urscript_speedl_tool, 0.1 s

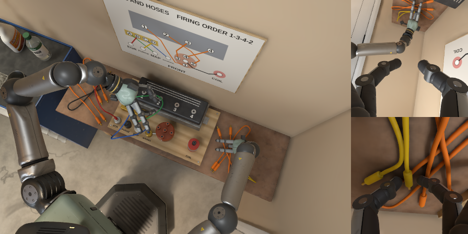R 313 1287 241, -2 96 27, -100 -2 2, 22, tips 0 -21 145, 23 103 129, 0 19 146, -23 103 129. L -82 851 306, 73 64 -22, 20 10 97, 26, tips 0 23 145, 23 -102 129, 0 -21 146, -23 -102 130. Base. Camera 1309, 0 96 29, 100 0 0

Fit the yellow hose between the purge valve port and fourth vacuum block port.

speedl(in_tool([0.000, 0.000, 0.000, 0.00, 0.00, 0.00]), a=5) # right
rq_move(227) # right
set_thumb([0.000, 0.013, 0.000]) # right
set_index([0.000, 0.000, 0.000]) # right
set_middle([0.000, 0.000, 0.000]) # right
set_ring([0.000, 0.000, 0.000]) # right
speedl(in_tool([0.000, 0.000, 0.000, 0.00, 0.00, 0.00]), a=5) # left
rq_move(203) # left
set_thumb([0.000, 0.000, 0.000]) # left
set_index([0.000, 0.000, 0.000]) # left
set_middle([0.000, 0.000, 0.000]) # left
set_ring([0.000, 0.000, 0.000]) # left
set_base([0.000, 0.000, 0.00])
